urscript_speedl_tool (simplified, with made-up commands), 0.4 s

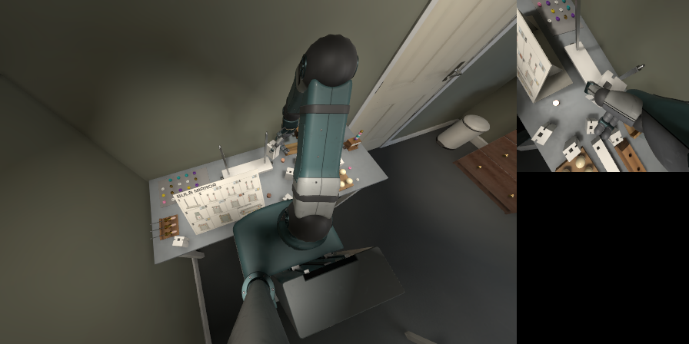R 142 722 494, 35 79 -50, -46 61 64, 0, tips 81 73 80, 20 38 113, 5 40 110. Base. Head -18 62. Camera 1028, 0 88 47, 100 0 0

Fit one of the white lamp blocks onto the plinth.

speedl(in_tool([0.026, -0.039, -0.043, 0.01, 0.44, 0.57]), a=5)
rq_move(254)
set_thumb([0.000, 0.000, 0.000])
set_index([0.000, 0.000, 0.000])
set_middle([0.000, 0.000, 0.000])
set_base([0.000, 0.000, 0.000])
set_head([0.00, 0.00])
